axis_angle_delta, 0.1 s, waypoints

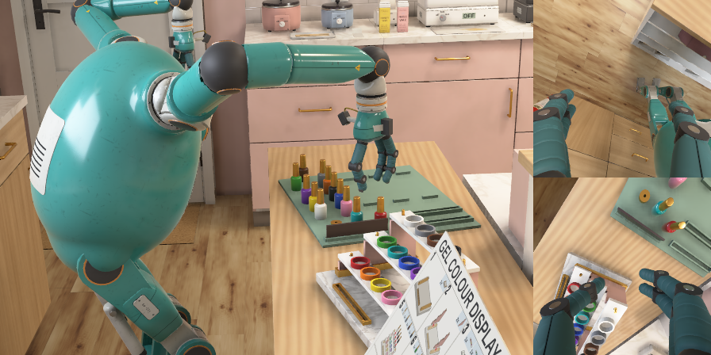R 348 -530 179, 2 0 -100, 93 37 2, 47, tips 0 -33 145, 12 31 146, -12 31 146. L 265 349 218, 0 0 -100, 0 -100 0, 126, tips 0 75 145, 12 -74 147, -12 -74 147. Base. Camera -465 -1842 750, 38 86 -34, 91 -42 -4

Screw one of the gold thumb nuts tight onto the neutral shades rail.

right position: 0.2 4.0 -0.7; rotation: 0.07 0.03 1.00 8.9; gripper: 4.7; thumb: 0.0 0.0 0.0; index: 0.0 0.0 0.0; middle: 0.0 0.1 0.0
left position: 0.0 0.0 0.0
base: 0.0 0.0 0.0
